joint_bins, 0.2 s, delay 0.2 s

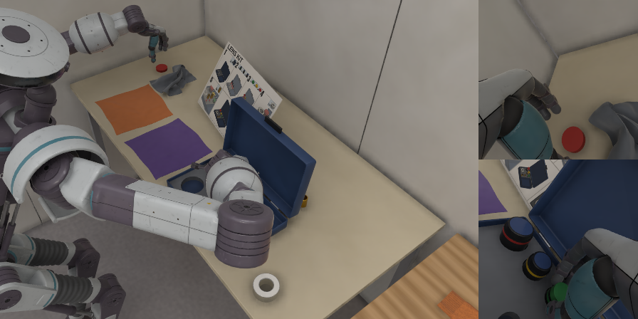R joints -38 114 40 131 35 -39 67, 599 -246 51, 6 -3 -100, 91 42 5, 26, tips 21 35 153, 30 79 154, 6 82 154. L joints 71 61 -34 94 41 -78 50, 796 545 109, 0 1 -100, -87 -50 0, 76, tips 21 -10 153, 30 -106 155, 6 -106 154. Torso joints 419. Base. Camera -86 -1047 1263, 46 53 -72, 77 -64 2

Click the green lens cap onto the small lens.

130 128 128 129 130 128 127 24 128 126 128 128 128 128 128 128 128 128 128 128 128 128 128 128 164 128 128 128 128 128 128 128 128 128 128 128 128 128
